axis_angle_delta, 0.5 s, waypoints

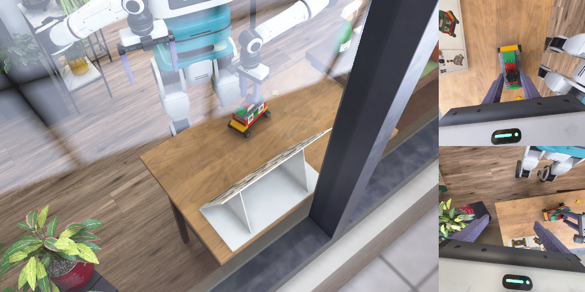R 377 -226 372, 0 0 -100, 0 100 0, 128. L 387 95 141, 0 1 -100, -87 -49 0, 45. Base. Camera 1314 -307 1215, -57 17 -81, 34 94 -5

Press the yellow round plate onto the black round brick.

right position: 0.0 0.0 0.0
left position: -4.0 6.3 2.7; rotation: -0.30 -0.62 -0.73 0.4
base: 0.0 0.0 0.0
